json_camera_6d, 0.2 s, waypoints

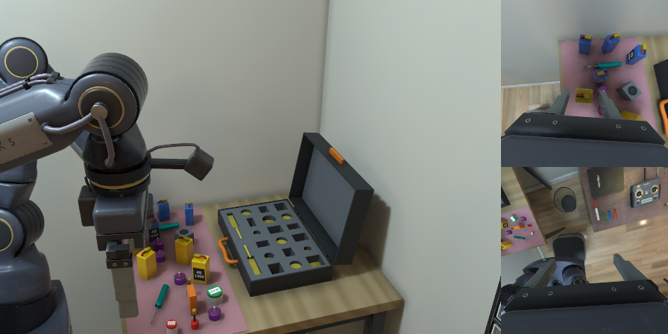R -141 124 640, 0 88 48, 12 47 -87, 110. L -292 147 1365, -6 53 85, 99 -6 10, 56. Base. Camera 1669, 0 -88 -47
{"right": {"position": [-0.141, 0.124, 0.640], "rotation": [0.993, -0.051, 0.105, 0.117, 0.472, -0.874], "gripper": 0.110}, "left": {"position": [-0.292, 0.147, 1.365], "rotation": [-0.106, -0.849, 0.518, 0.993, -0.059, 0.105], "gripper": 0.056}, "base": [0.000, 0.000, 0.000]}

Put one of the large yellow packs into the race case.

{"right": {"position": [-0.140, 0.124, 0.641], "rotation": [0.993, -0.052, 0.105, 0.117, 0.473, -0.873], "gripper": 0.110}, "left": {"position": [-0.292, 0.163, 1.373], "rotation": [-0.105, -0.844, 0.526, 0.993, -0.057, 0.106], "gripper": 0.027}, "base": [0.000, 0.000, 0.000]}
